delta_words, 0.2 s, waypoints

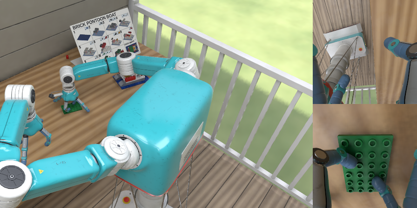R -333 1126 1127, 0 100 0, 29 0 96, 33, tips 0 -23 111, 95 0 109, 0 23 111, -96 0 108. L -337 833 652, 0 100 0, -100 0 1, 73, tips 0 43 123, 94 0 111, 0 -43 123, -93 0 111. Base. Camera 1134, 7 68 73, 99 -10 0

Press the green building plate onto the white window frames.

R down 1 tipaway 0 close 7t500504501i502500499m500496500r500500500 L right 0 close 1t500499500i503500497m500500499r497500497 B500500500
